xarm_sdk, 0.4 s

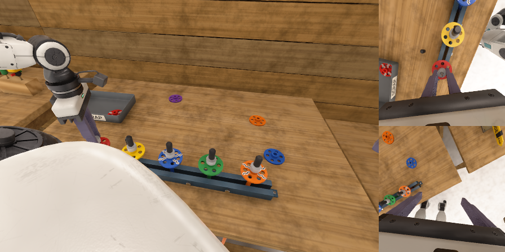R 503 -70 293, 0 0 -100, 0 -100 0, 128. L 150 536 125, 0 0 -100, -46 -89 0, 25. Base. Head 49 42. Camera 125 63 514, 49 56 -67, 75 -66 0
right.set_servo_cartesian([503.3, -70.2, 292.6, -179.9, -0.1, 0.0])
right.set_gripper_position(850)
left.set_servo_cartesian([149.7, 536.3, 124.8, -179.9, -0.1, -27.6])
left.set_gripper_position(167)
base.move(0.0, 0.0, 0.0)
head.move(49.0, 42.0)

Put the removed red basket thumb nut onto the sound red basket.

right.set_servo_cartesian([503.4, -69.8, 292.7, -180.0, -0.1, 0.0])
left.set_servo_cartesian([149.2, 535.8, 122.7, -179.8, -0.1, -81.9])
left.set_gripper_position(0)
